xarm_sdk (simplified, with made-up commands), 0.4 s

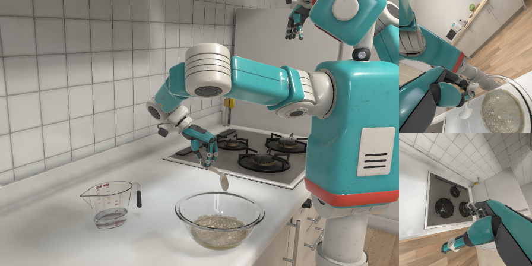R 300 23 485, 0 0 -100, 100 0 0, 63, tips 10 -8 81, 14 69 82, 3 70 83, -8 70 80, -19 69 68. L 75 321 212, -15 -16 -98, 44 87 -21, 0, tips 7 -25 82, 14 -30 82, 3 -33 82, -6 -28 37, -14 -28 34. Camera -721 547 504, 93 -24 -26, -24 -97 3
right.set_servo_cartesian([299.9, 22.5, 485.2, -179.9, 0.1, 90.0])
right.set_gripper_position(850)
right.move_thumb(9.8, -7.6, 81.3)
right.move_index(13.9, 69.4, 82.1)
right.move_middle(2.6, 69.8, 82.7)
right.move_ring(-8.3, 70.1, 80.3)
right.move_little(-18.6, 68.6, 67.6)
left.set_servo_cartesian([75.4, 321.3, 212.0, -167.7, -3.3, 152.4])
left.set_gripper_position(0)
left.move_thumb(6.8, -25.0, 81.6)
left.move_index(13.9, -30.4, 81.5)
left.move_middle(3.1, -33.2, 81.7)
left.move_ring(-6.4, -28.5, 36.8)
left.move_little(-14.4, -27.8, 33.6)

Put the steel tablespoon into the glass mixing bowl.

right.set_servo_cartesian([299.7, 22.3, 485.3, -179.9, 0.1, 90.0])
left.set_servo_cartesian([32.2, 339.3, 202.8, -167.3, -3.7, 142.5])
left.move_thumb(9.2, -42.3, 74.3)
left.move_index(12.6, -22.1, 77.2)
left.move_middle(3.3, -25.1, 76.7)
left.move_ring(-6.5, -28.8, 37.3)
left.move_little(-14.2, -27.8, 33.6)
